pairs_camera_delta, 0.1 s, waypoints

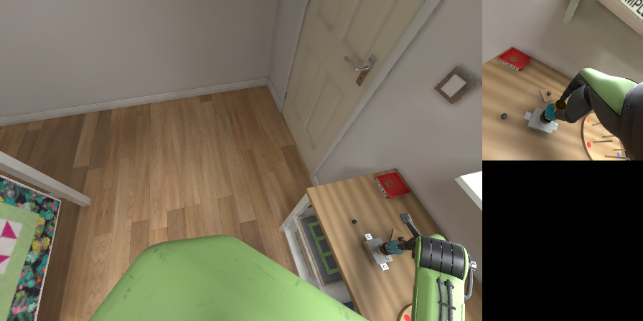R 495 253 582, -1 44 90, 99 -12 7, 12, tips 15 28 124, 15 65 125, 7 45 62, -10 43 56. Base. Camera 789, 0 -51 -86

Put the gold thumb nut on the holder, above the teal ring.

position x=+0 y=+1 z=+4 rotation rx=+0.0 ry=-0.3 rz=-0.4 grip=-12 thumb thumb_x=+1 thumb_y=+13 thumb_z=-3 index index_x=+2 index_y=-11 index_z=-3 middle middle_x=+0 middle_y=+0 middle_z=+0 ring ring_x=+0 ring_y=-1 ring_z=+0 | base forward=+0 left=+0 turn_left=+0.0
